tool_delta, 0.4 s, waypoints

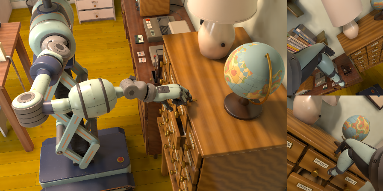R 113 796 739, 47 88 7, 87 -47 13, 42, tips 15 7 125, 15 86 125, 6 44 75, -10 40 67. L -100 558 1186, 0 100 0, -98 0 -20, 96, tips 15 12 123, 21 -106 124, 4 -106 125, -13 -107 122. Camera 1994, -2 71 70, 100 3 0

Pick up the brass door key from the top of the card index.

R501506491500500500499t500500500i501499500m500499499r500501500 L500500500
